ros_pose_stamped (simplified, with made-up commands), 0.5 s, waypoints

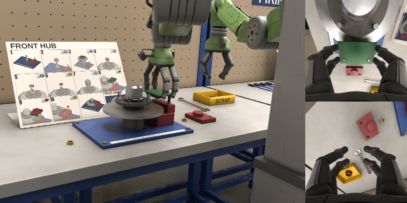R 541 -341 163, 0 0 -100, 51 86 0, 37, tips 18 -27 146, 18 26 147, -18 27 147, -18 -26 147. L 522 -71 124, 0 0 -100, 100 1 0, 86, tips 19 53 147, 18 -49 147, -18 -50 147, -18 53 147. Base. Camera -407 579 364, 81 -54 -24, -55 -84 5
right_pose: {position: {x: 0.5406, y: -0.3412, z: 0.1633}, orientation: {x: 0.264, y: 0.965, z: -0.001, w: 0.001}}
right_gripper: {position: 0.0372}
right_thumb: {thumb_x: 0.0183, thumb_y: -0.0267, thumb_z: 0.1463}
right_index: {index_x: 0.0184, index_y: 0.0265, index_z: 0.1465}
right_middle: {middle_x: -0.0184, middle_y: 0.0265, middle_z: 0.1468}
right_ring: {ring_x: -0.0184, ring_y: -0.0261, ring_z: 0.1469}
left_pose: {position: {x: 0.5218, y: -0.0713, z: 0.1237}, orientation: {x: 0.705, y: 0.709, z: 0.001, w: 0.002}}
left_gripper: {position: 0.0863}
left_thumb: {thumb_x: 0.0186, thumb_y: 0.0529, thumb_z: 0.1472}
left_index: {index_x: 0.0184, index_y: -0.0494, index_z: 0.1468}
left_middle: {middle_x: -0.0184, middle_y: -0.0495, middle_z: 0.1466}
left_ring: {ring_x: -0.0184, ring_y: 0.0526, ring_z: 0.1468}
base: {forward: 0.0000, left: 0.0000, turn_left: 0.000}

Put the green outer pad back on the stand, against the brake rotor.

right_pose: {position: {x: 0.5405, y: -0.3410, z: 0.1635}, orientation: {x: 0.264, y: 0.965, z: -0.001, w: 0.001}}
right_thumb: {thumb_x: 0.0187, thumb_y: -0.0272, thumb_z: 0.1461}
right_index: {index_x: 0.0184, index_y: 0.0264, index_z: 0.1466}
right_middle: {middle_x: -0.0184, middle_y: 0.0262, middle_z: 0.1470}
right_ring: {ring_x: -0.0184, ring_y: -0.0263, ring_z: 0.1471}
left_pose: {position: {x: 0.5219, y: -0.0717, z: 0.1093}, orientation: {x: 0.705, y: 0.710, z: 0.001, w: 0.002}}
left_gripper: {position: 0.0718}
left_thumb: {thumb_x: 0.0187, thumb_y: 0.0380, thumb_z: 0.1470}
left_index: {index_x: 0.0184, index_y: -0.0244, index_z: 0.1447}
left_middle: {middle_x: -0.0184, middle_y: -0.0234, middle_z: 0.1443}
left_ring: {ring_x: -0.0184, ring_y: 0.0228, ring_z: 0.1448}
base: {forward: 0.0002, left: -0.0001, turn_left: -0.001}
